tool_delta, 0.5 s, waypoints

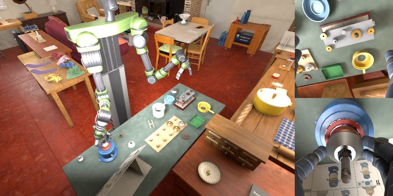R -338 956 614, 1 100 0, 62 -1 79, 51, tips 0 -35 145, 12 34 146, -12 34 147. L 325 808 1228, 0 100 0, 91 0 41, 126, tips 0 75 145, 12 -74 147, -12 -74 147. Base. Camera 1875, -2 66 75, 100 3 0

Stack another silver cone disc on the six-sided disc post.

R500500508500500500508t500496500i500504500m500504500 L500500500 B500500500
